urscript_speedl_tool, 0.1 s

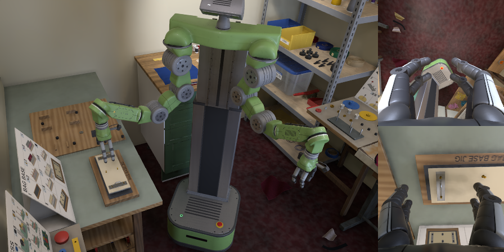R -370 1119 1264, 0 100 0, 43 0 -90, 126, tips 18 -74 146, 18 74 146, -18 73 147, -18 -74 147. L 560 1086 1068, 0 100 0, -72 0 -69, 40, tips 18 28 147, 18 -28 146, -18 -28 146, -18 28 146. Base. Camera 2031, 3 60 80, 100 -4 0

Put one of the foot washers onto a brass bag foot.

speedl(in_tool([0.005, -0.036, -0.004, 0.01, 0.01, -0.18]), a=5) # right
rq_move(0) # right
set_thumb([0.000, 0.000, 0.000]) # right
set_index([0.000, 0.000, 0.000]) # right
set_middle([0.000, 0.000, 0.000]) # right
set_ring([0.000, 0.000, 0.000]) # right
speedl(in_tool([0.000, 0.000, 0.000, 0.00, 0.00, 0.00]), a=5) # left
rq_move(175) # left
set_thumb([0.000, 0.000, 0.000]) # left
set_index([0.000, 0.000, 0.000]) # left
set_middle([0.000, 0.000, 0.000]) # left
set_ring([0.000, 0.000, 0.000]) # left
set_base([0.000, 0.000, 0.00])
